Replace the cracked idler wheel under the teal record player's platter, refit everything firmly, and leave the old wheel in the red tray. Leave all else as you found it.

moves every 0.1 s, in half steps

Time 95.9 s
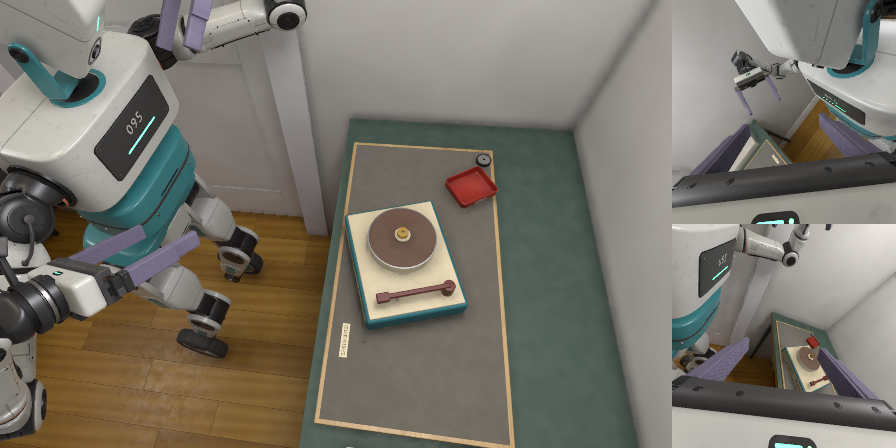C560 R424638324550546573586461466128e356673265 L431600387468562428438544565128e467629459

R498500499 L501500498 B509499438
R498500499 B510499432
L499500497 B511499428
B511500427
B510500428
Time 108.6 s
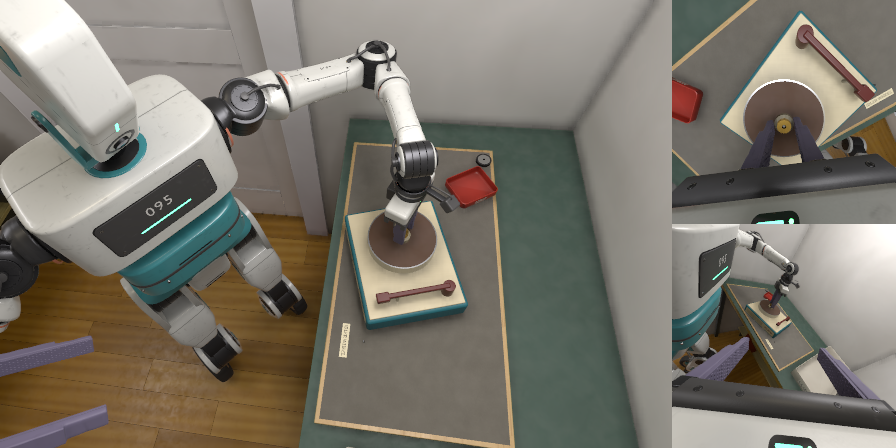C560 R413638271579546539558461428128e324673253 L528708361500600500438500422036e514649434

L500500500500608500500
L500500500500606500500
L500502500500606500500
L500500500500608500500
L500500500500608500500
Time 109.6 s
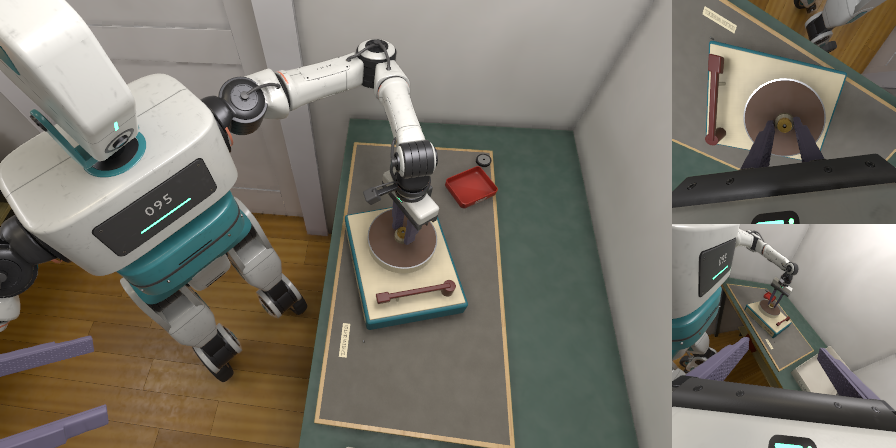C560 R413638271579546539558461428128e324673253 L528708361500600500459500591036e514649435

L500500500502606501500
L500500500500606500500e501490503
L499500502500608500500
L500498500500608500500
L500500500500608500500
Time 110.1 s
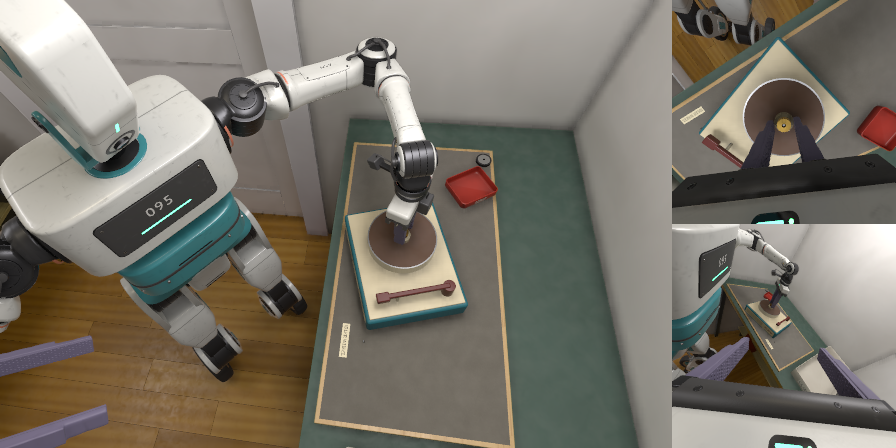C560 R413638271579546539558461428128e324672253 L528708361500600500557500582036e514648435

L500502500500606500500
L500500500500604500500
L500500500500574500500
L500500500500532500500
hold
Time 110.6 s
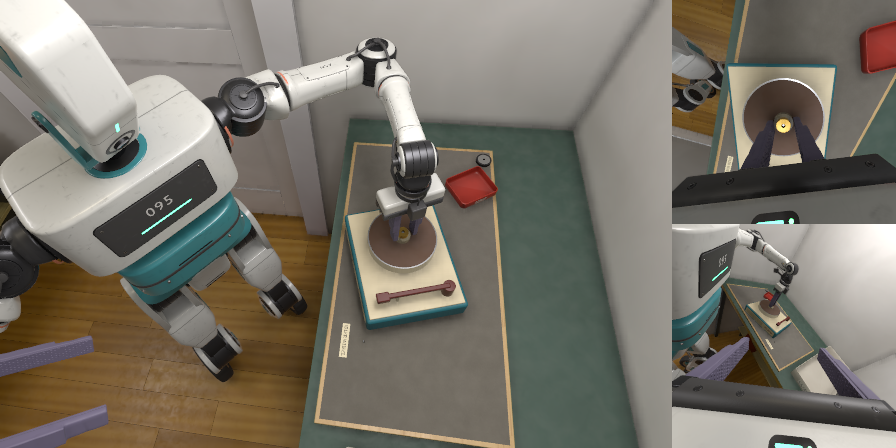C560 R413638271579546539558461428128e324673253 L528708361500600500595500531036e514648435

hold
L500500500500500500464
hold
hold
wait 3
L502500501500494500500
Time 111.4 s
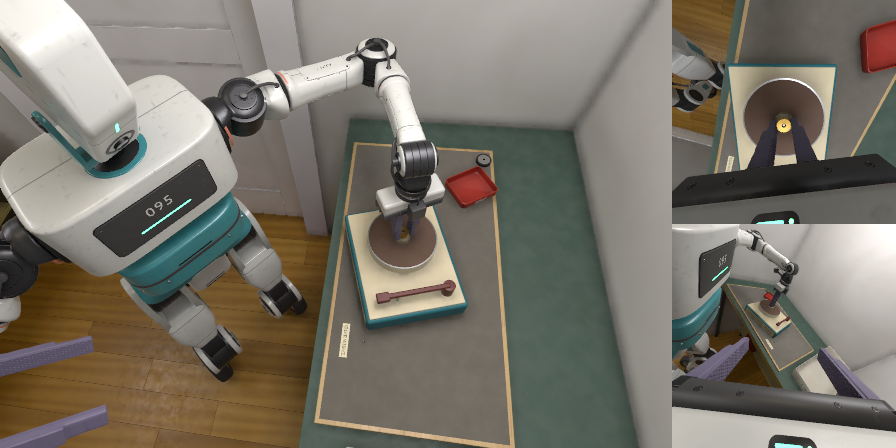C560 R413638271579546539558461428128e324673253 L528708361500600499595500531025e514648435

L502500501500482500500
L502500501500462500500
L502500501502430501500
L502500501502404501500
L502500501500394500500
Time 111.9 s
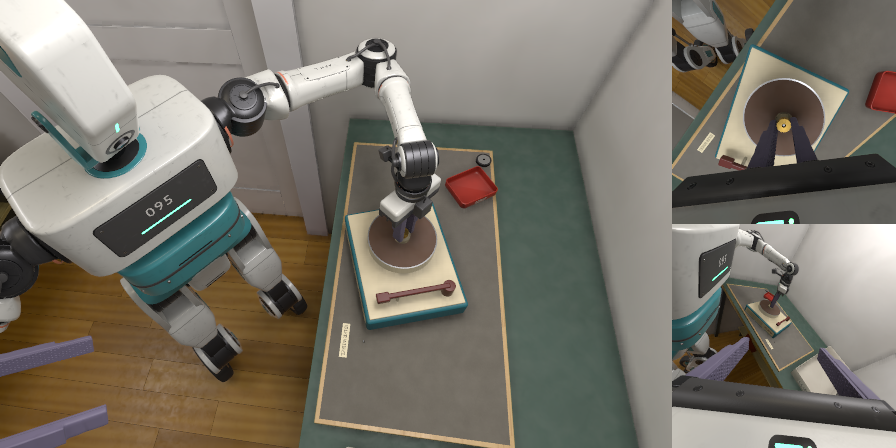C560 R413638271579546539558461428128e324673253 L528708361500600500568500573025e514648434

L500500500501392498500
L500500500501392498500
L500500500500394500500
L500500500500394500500
L500500500502392501500
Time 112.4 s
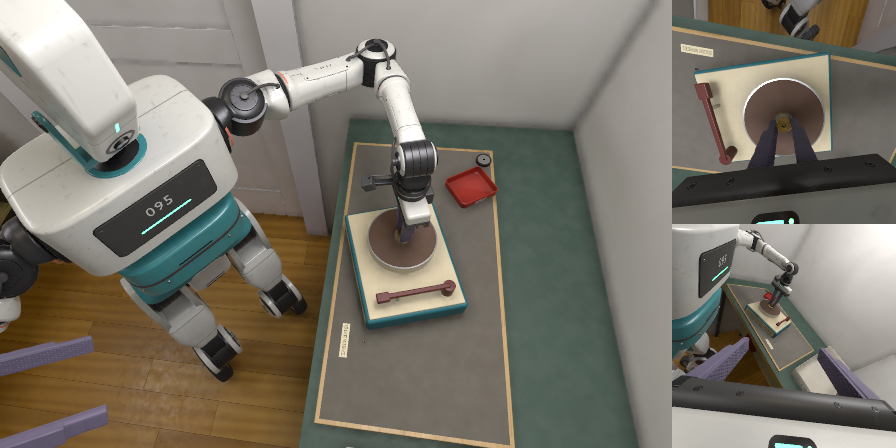C560 R413638271579546539558461428128e324673253 L528708361500600500473500596025e514648435

L500500500500392500500
L501500498500392500500e502496496
L501500498500394500500
L501500498500394500500
L501500498500392500500
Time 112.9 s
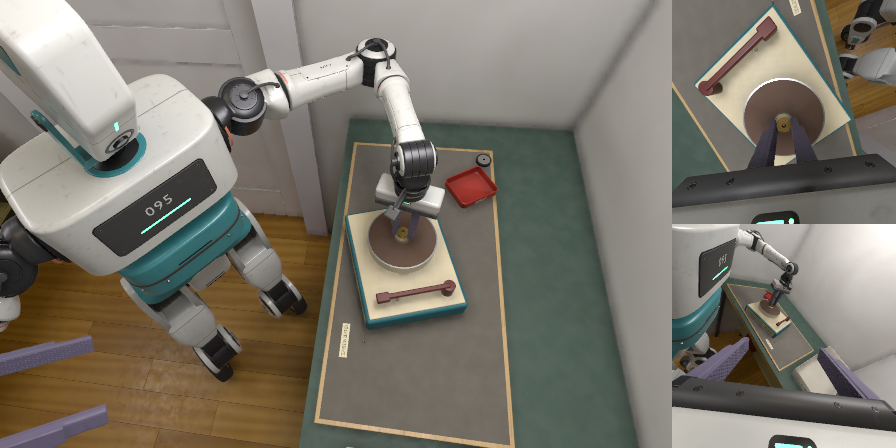C560 R413638271579546539558461428128e324673253 L528708361500600500404500527025e514648435

L502500496500392500500
L502500496500392500500
L502500496500392500500
L503500497498394499500
L503500497498394499500
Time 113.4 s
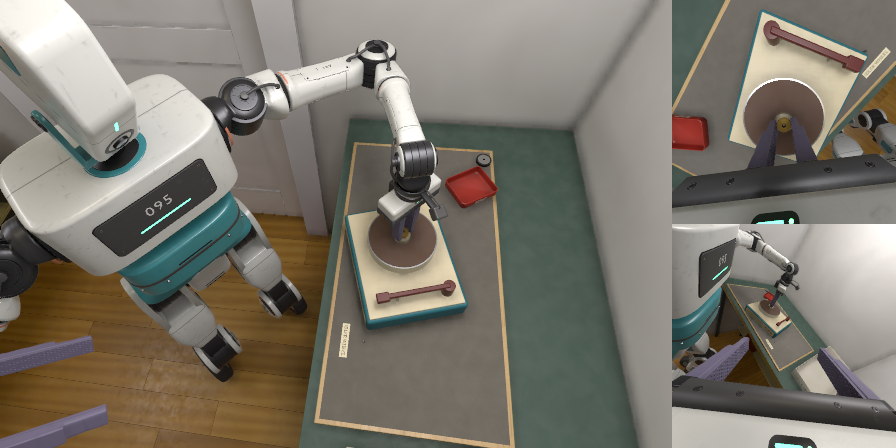C560 R413638271579546539558461428128e324673253 L528708361500600500427500431025e514649434

L503500497498392499500
L503500497500392500500e501494503
L505500498500392500500
L504500500501392498500
L504500500501392498500
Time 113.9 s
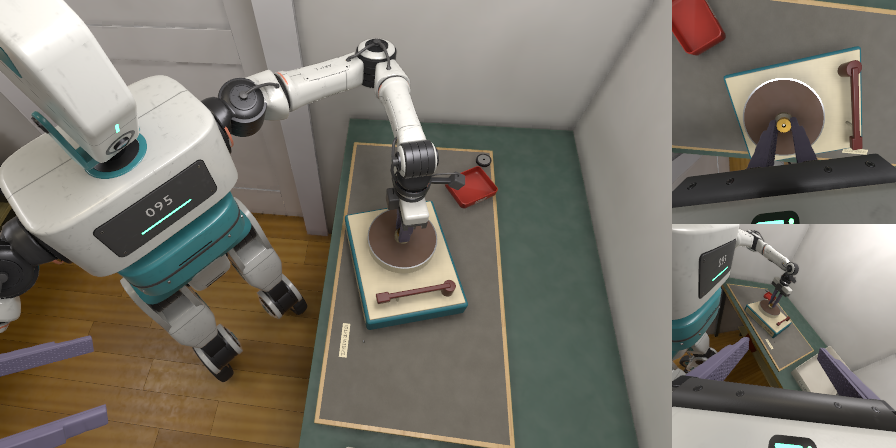C560 R413638271579546539558461428128e324673253 L528708361499600500521500402025e514648434

L504500500501392498500
L504500500501392498500
L504500500501392498500
L504500502503392499500
L504500502503406499500
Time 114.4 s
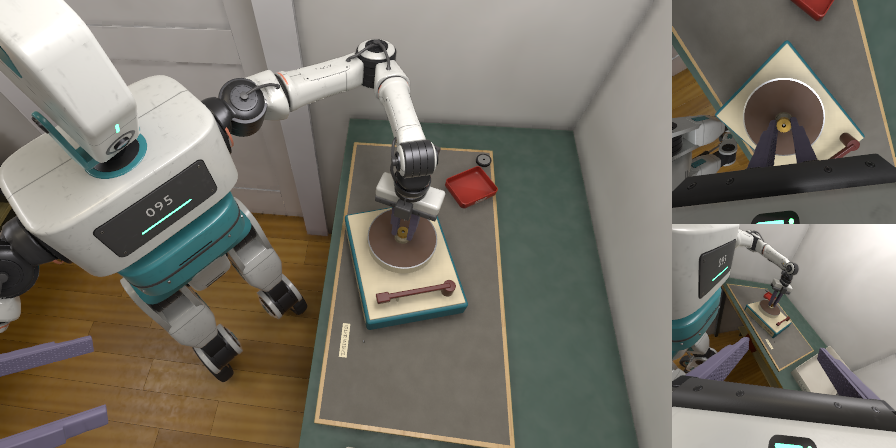C560 R413638271579546539558461428128e324673253 L528708361500600500595500468025e514649434

L504500502500448500500
L502500501500484500500
hold
hold
L502500501500500500511
hold
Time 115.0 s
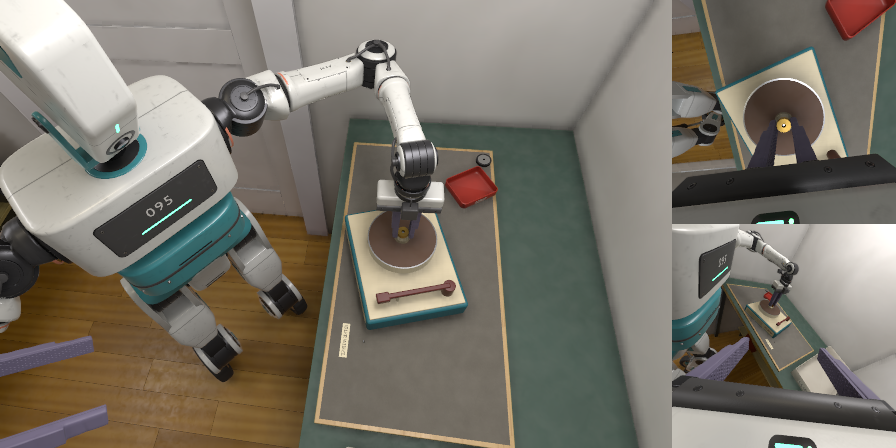C560 R413638271579546539558461428128e324673253 L528708361500600500600500491025e514649434

hold
L502500501500502500500
L500500500500506500500
L500500500500516500500
L500500500500536500500
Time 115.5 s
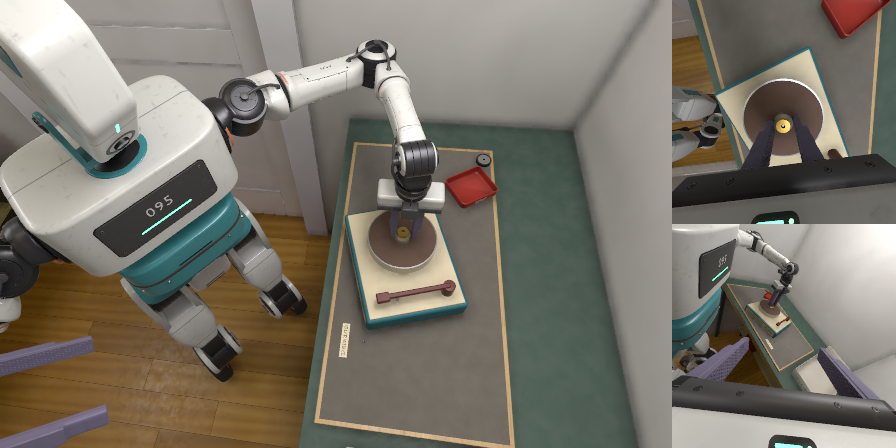C560 R413638271579546539558461428128e324673253 L528708361500600500599500485036e514649434

L500500500500570500500
L498500499500596500500
L498500499500606500500
L500500500500608500500
L500502500500608500500e501494498
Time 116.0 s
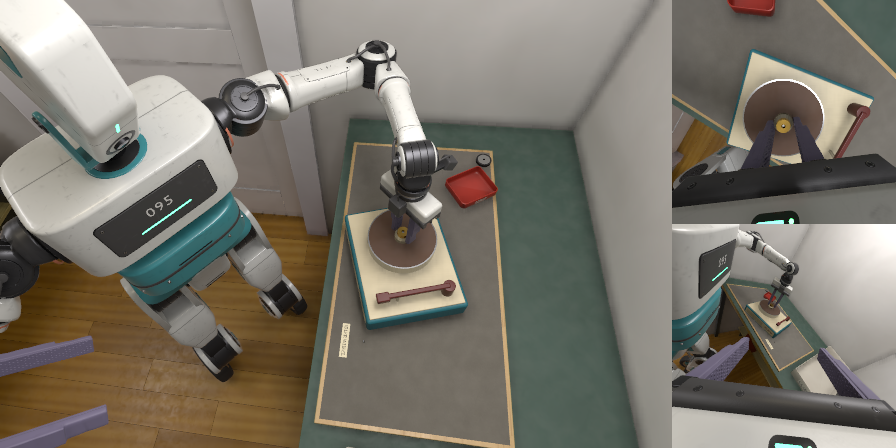C560 R413638271579546539558461428128e324673253 L528708361500600500553500415036e514649434

L500502500500606500500
L500500500500606500500
L499500502500608500500
L500500500498608499500
L500500500498606499500
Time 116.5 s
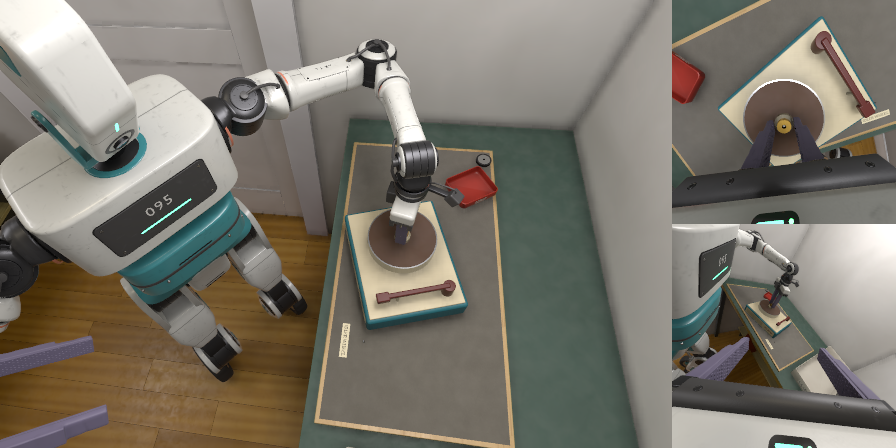C560 R413638271579546539558461428128e324673253 L528708361500600500455500411036e514648434

L500500500500606500500
L500500500500608500500
L500500500500608500500
L500500500500608500500
L500500500500608500500
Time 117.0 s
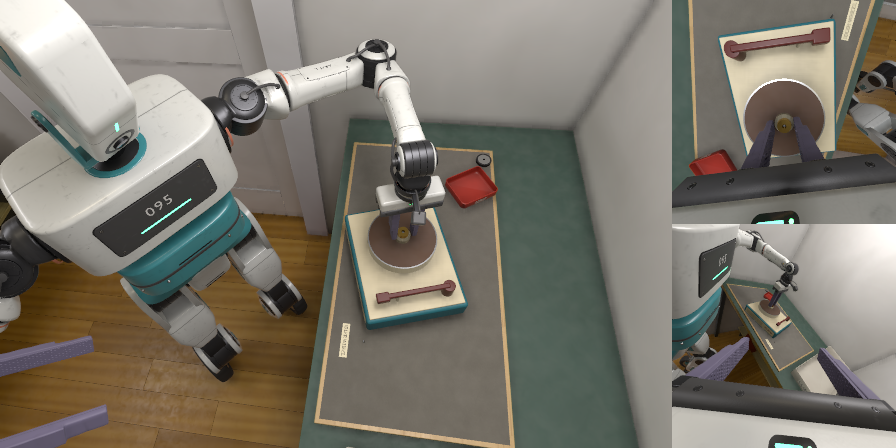C560 R413638271579546539558461428128e324673253 L528708361500600500400500492036e514649434

L500500500500606500500
L500500500500606500500
L500500500500608500500e501496498
L500500500500608500500
L502500501500606500500
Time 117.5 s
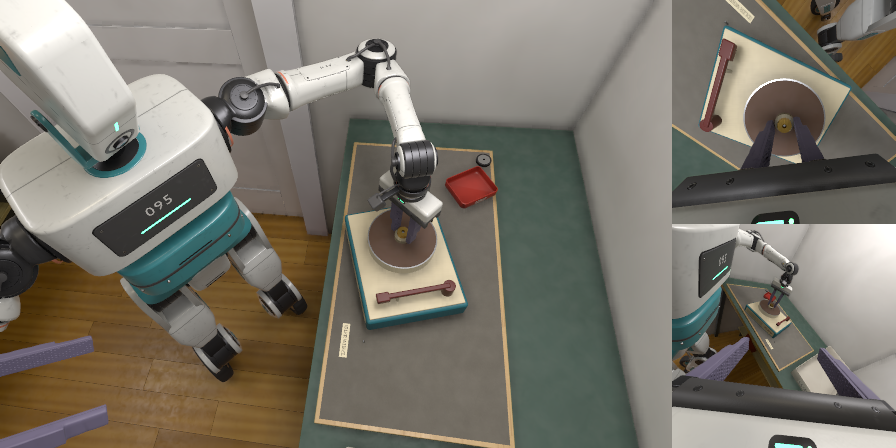C560 R413638271579546539558461428128e324673253 L528708361500600500441500581036e514648435

L500500500500606500500
L500500500500608500500
L500500500500608500500
L500500500500606500500
L500500500500606500500
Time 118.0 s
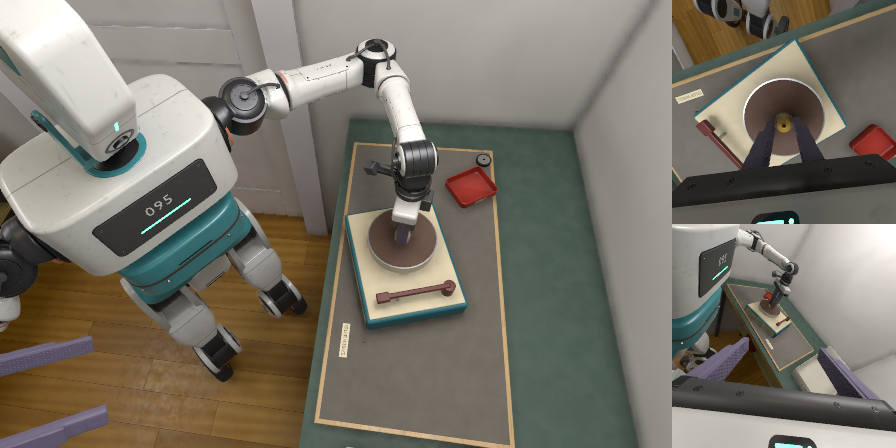C560 R413638271579546539558461428128e324673253 L528708361500600500539500592036e514648435

L500500500500608500500
L500500500500608500500e502496496
L500500500501594498500
L500500500501552498500
L500500500500516500500
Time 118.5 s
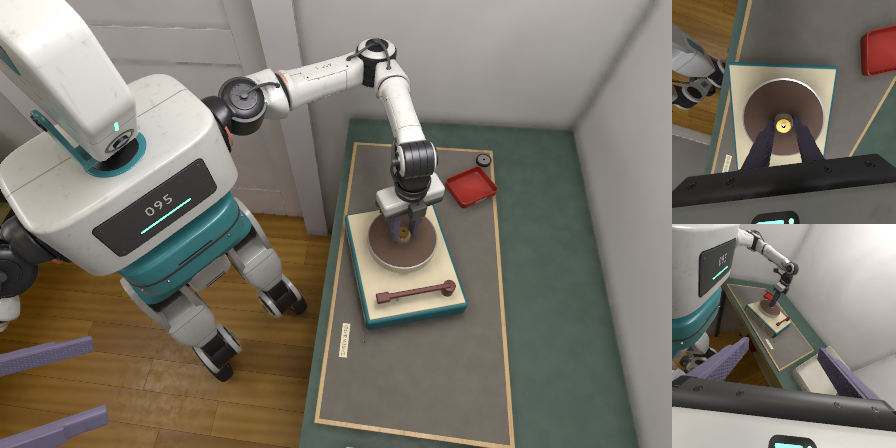C560 R413638271579546539558461428128e324673253 L528708361500600500595500532036e514648434

L500500500
hold
hold
L500500500500500500464
hold
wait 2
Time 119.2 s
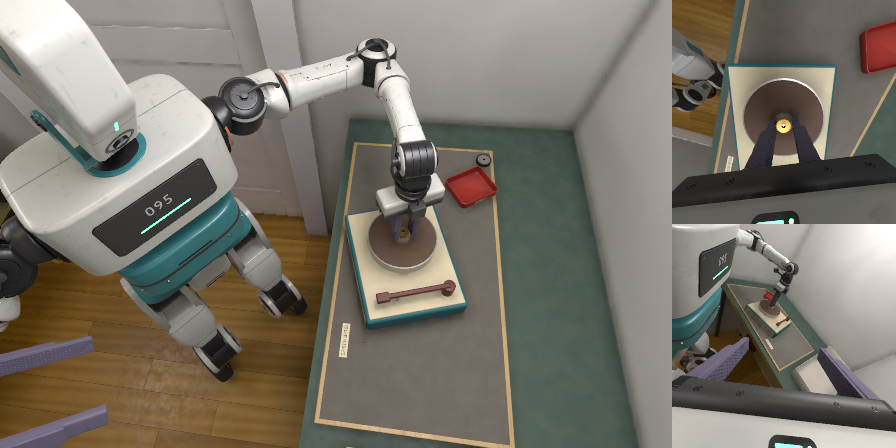C560 R413638271579546539558461428128e324673253 L528708361500600500595500531024e514648435

hold
hold
hold
L502500501500490500500
L502500501500476500500
L502500501500446500500
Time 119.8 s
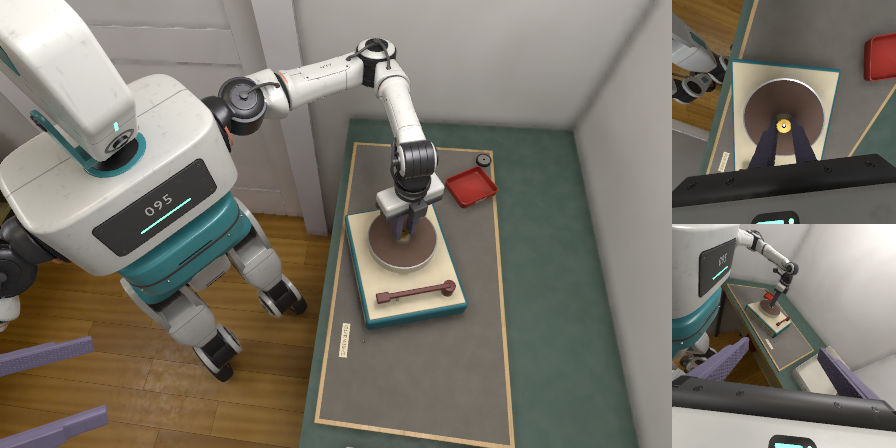C560 R413638271579546539558461428128e324673253 L528708361500600500590500544024e514648435

L502500501500414500500
L502500501500396500500
L502500501500392500500
L500500500502392501500
L500500500502392501500
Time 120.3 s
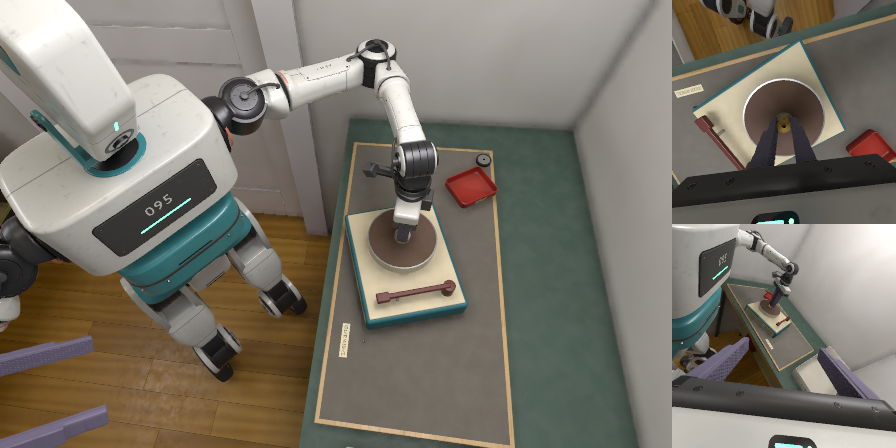C560 R413638271579546539558461428128e324673253 L528708361500600500513500599024e514649434

L500500500500392500500
L500500500501392498500e501494503
L501500498500394500500
L501500498500394500500
L501500498500392500500
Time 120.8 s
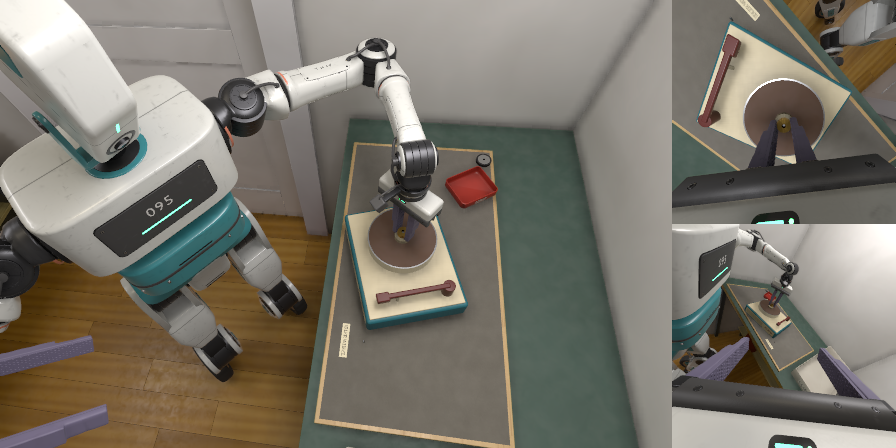C560 R413638271579546539558461428128e324672253 L528708361500600500422500563024e514648435

L501500498500392500500
L501500498500392500500
L501500498500392500500
L501500498500394500500
L501500498500394500500
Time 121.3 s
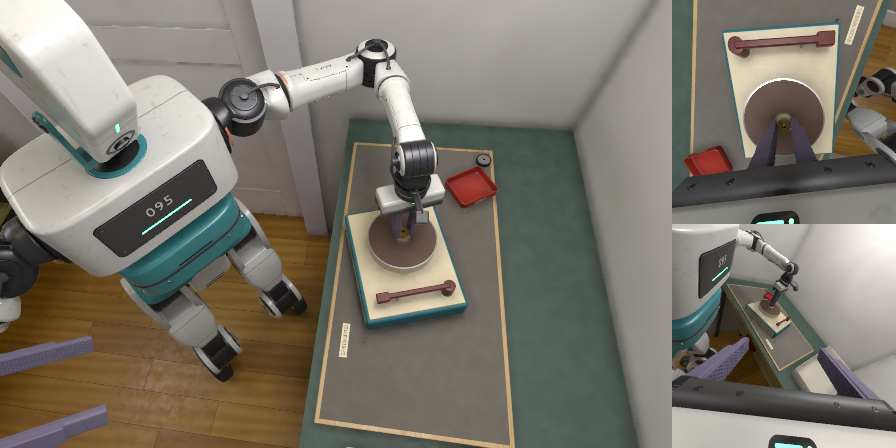C560 R413638271579546539558461428128e324673253 L528708361500600500406500466024e514648435

L503500499500392500500
L503500499500392500500
L503500499500392500500
L503500499500392500500e501494498
L503500499501392498500
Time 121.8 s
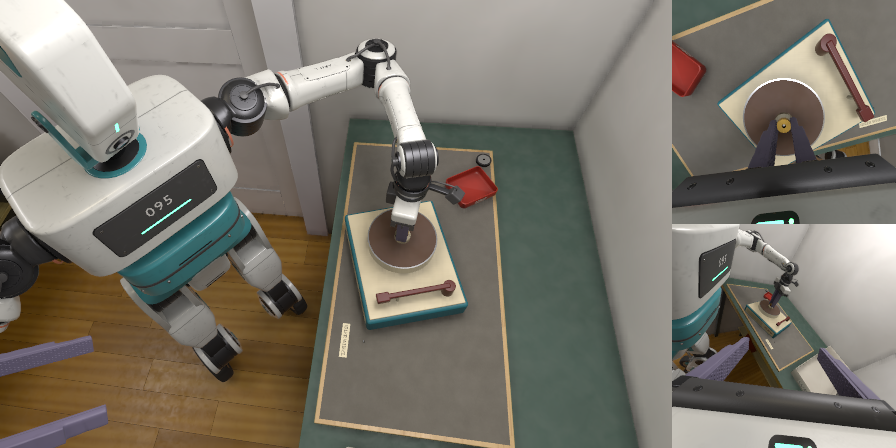C560 R413638271579546539558461428128e324673253 L528708361499600500481500402024e514648434

L503500499501394498500
L503498499500394500500
L503498499500392500500
L503496499501392498500
L503494499501392498500
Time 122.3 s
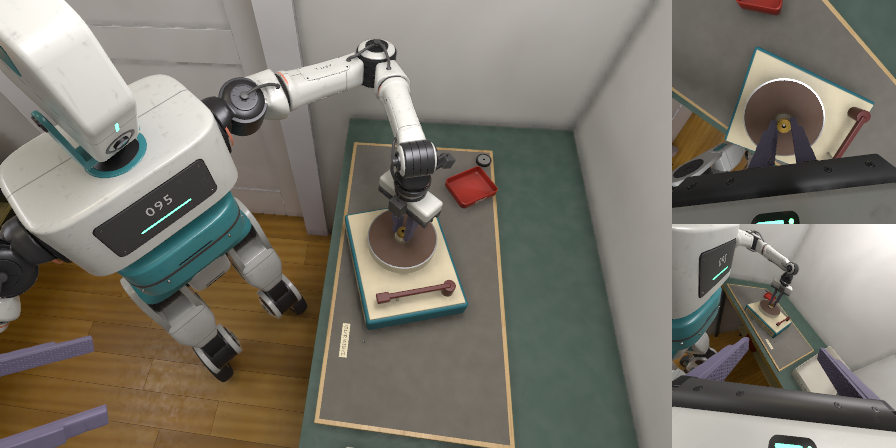C560 R413638271579546539558461428128e324673253 L528708361500600500574500432024e514648434

L503492499500392500500
L502492501500394500500
L502492501501426498500
L502492501501468498500
hold
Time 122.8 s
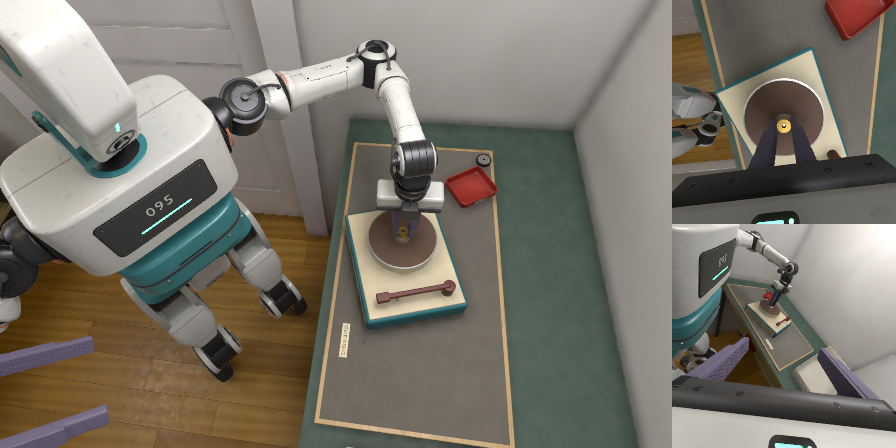C560 R413638271579546539558462428128e324673253 L528708361500600500600500491024e514649435

L502492501500500500500
hold
L502492501500502500512
L502494501
L502498501
L502500501500510500500
L500500500502524501500
